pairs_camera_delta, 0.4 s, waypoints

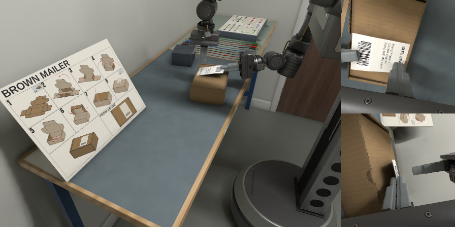R 229 -195 1023, -98 14 10, -18 -82 -55, 0. L 141 -231 1021, 1 80 60, -97 -15 21, 0. Base. Camera 566, -1 -80 -60

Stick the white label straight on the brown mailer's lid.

R: position x=+2 y=+6 z=+1 rotation rx=+0.1 ry=-0.4 rz=-0.4 grip=-1 | L: position x=+1 y=+33 z=+20 rotation rx=+0.2 ry=-0.1 rz=+0.1 | base forward=+0 left=+0 turn_left=+0.0
